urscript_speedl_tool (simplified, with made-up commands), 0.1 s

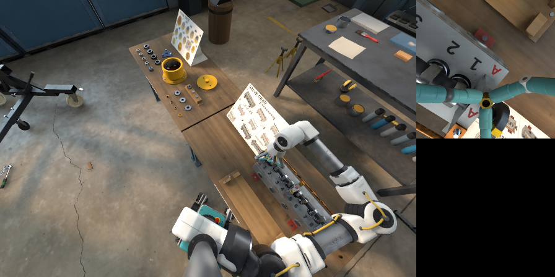R 316 847 280, -1 100 0, -64 -1 77, 8, tips 0 -10 167, 9 6 166, -10 6 167. Base. Camera 1016, 0 90 44, 100 1 0

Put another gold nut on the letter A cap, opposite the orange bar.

speedl(in_tool([0.003, 0.001, -0.010, 0.03, -0.02, -0.61]), a=5)
rq_move(255)
set_thumb([0.000, -0.033, 0.015])
set_index([0.035, 0.025, 0.020])
set_middle([-0.040, 0.025, 0.030])
set_base([0.000, 0.000, 0.00])
